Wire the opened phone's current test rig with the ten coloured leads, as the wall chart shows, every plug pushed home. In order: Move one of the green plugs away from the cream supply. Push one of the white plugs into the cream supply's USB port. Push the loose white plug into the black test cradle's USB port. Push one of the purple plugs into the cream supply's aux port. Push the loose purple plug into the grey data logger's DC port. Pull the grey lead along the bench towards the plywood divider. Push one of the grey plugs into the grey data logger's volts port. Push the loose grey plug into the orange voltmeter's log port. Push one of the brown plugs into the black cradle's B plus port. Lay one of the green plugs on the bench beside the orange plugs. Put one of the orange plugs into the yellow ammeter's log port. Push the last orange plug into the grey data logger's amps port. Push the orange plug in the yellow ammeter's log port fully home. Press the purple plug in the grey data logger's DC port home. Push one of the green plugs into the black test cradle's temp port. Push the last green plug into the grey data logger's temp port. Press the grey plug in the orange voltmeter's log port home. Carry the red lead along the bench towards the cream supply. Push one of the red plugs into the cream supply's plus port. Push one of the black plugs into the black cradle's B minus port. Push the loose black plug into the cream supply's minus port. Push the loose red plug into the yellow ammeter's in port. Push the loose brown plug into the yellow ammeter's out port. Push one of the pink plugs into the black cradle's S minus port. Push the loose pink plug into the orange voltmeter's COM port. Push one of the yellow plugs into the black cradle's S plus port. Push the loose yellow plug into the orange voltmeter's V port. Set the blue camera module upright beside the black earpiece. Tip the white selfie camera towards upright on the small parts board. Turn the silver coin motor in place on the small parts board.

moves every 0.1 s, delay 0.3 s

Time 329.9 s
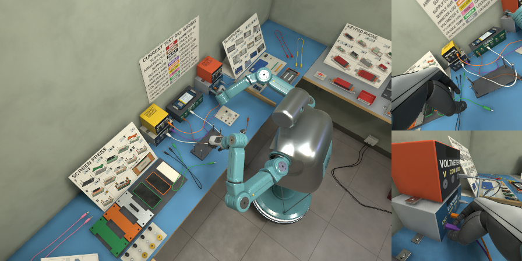C558 R536860550451576542565500576004t515532624i516559626m506543574e608803532 L530814414501600503590500456011t515472624i515435625m507456574e551807342

Rt501510497i502487496m500500499
Rt502519493i504477491m500500497
Rt503525489i506472486
Rt503525489m500500497
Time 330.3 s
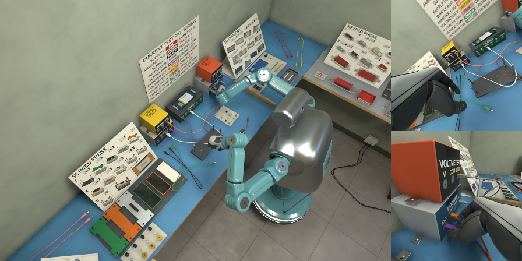C558 R536860550451576542565500576001t515534624i516558626m506543574e608803532 L530814414501600503590500456011t515472624i515435625m507456574e551807342

Rt503526489i505472487m500500497
Rm500500497
Rm500500497
hold
Rm500500497
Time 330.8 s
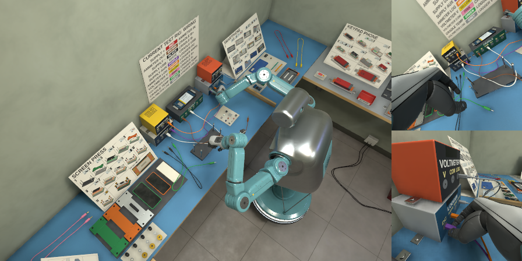C558 R537860550451576542565500576000t515535624i516555626m506544569e608803532 L530814414501600503590500456011t515472624i515435625m507456574e551807342

R497500501
R495500501
R494500502i505472486m500501497 L500500500
R493501503
R492501504
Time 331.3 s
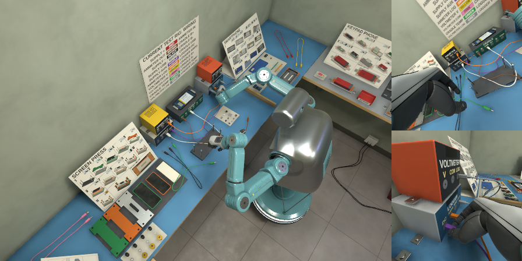C558 R536859550451577542565500576000t515536624i516555626m506544565e607804532 L530814414501600503590500456011t515472624i515435625m507456574e551807342

R491501504
hold
hold
hold
